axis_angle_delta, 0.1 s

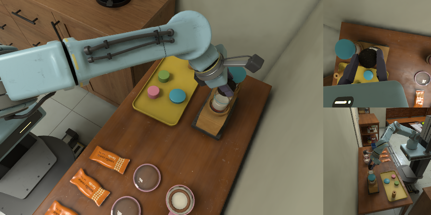R 704 444 219, 60 22 -77, 37 -93 2, 40. Camera 705 91 661, -23 44 -87, 86 51 3

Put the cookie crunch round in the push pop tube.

position: 0.3 0.0 -1.1; rotation: -0.09 -0.86 0.49 0.1; gripper: 3.5
